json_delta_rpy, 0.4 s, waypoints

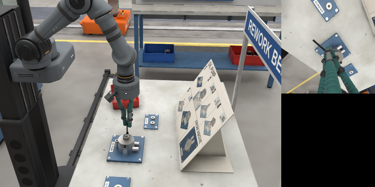R 462 -198 88, 1 -2 -100, 100 8 1, 9. Camera 599 -1120 794, -8 85 -52, 100 9 -1

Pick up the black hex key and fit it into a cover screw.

{"arm": {"position": {"x": 13.3, "y": -4.6, "z": -1.1}, "rotation": {"roll": 0.3, "pitch": 0.0, "yaw": -29.5}, "grip": 0.19}}
